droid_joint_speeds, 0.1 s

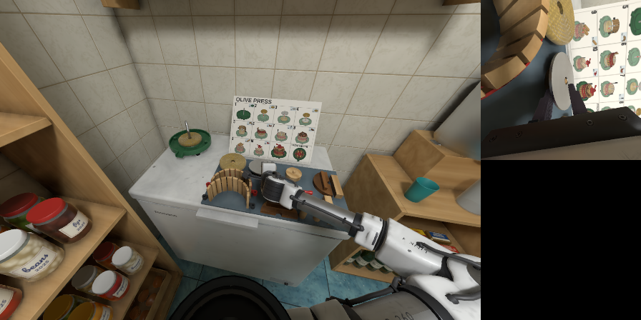R joints 94 93 -101 135 27 -51 -14, 727 -184 56, 84 -13 -52, 52 -8 85, 29. Torso joints 598. Base. Head -8 41. Camera 253 -12 548, 75 -11 -65, -14 -99 0

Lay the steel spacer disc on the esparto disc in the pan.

[0.00, 0.00, 0.00, 0.00, 0.00, 0.00, 0.00, 1.00, 0.000, 0.000, 0.000, 0.00, 0.00, 0.00]
